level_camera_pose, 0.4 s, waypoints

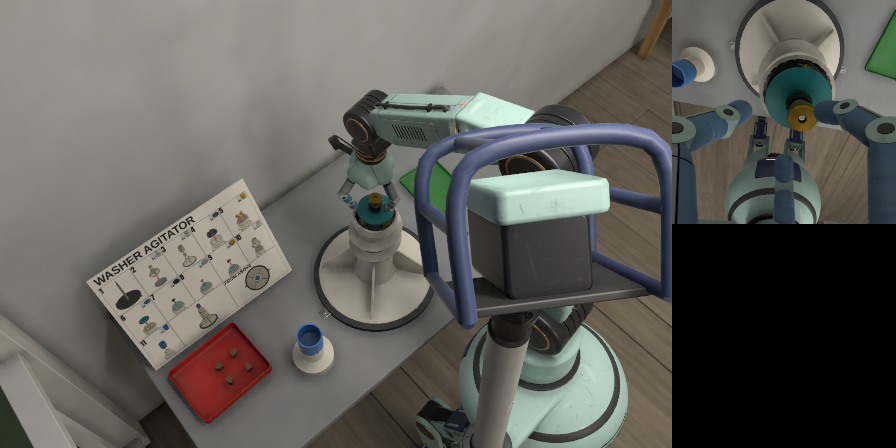R 19 1088 726, 0 100 1, 93 0 36, 58, tips 0 -38 147, 32 18 147, -32 18 147. Base. Camera 1463, -4 85 52, 100 5 0
R505772431500600501593500536058t500500500i500500500m500500500 B500500500

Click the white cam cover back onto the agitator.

R494777416500600501545499589072t500494500i506503500m494504500 B499500500
